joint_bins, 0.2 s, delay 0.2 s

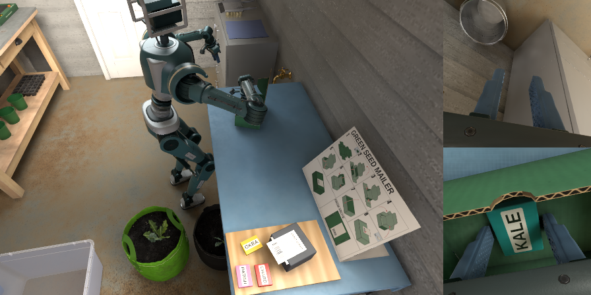R joints 81 57 -97 126 68 -85 111, 378 -227 19, 14 -11 -98, 63 78 0, 59. L joints 32 58 -30 124 55 -98 51, 429 295 62, 31 3 -95, -13 99 -1, 30. Torso joints 390. Base. Camera -243 -1124 975, 29 58 -76, 89 -45 0

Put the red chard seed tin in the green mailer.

132 129 132 131 134 123 128 144 128 128 128 128 128 128 128 70 128 128 128 128
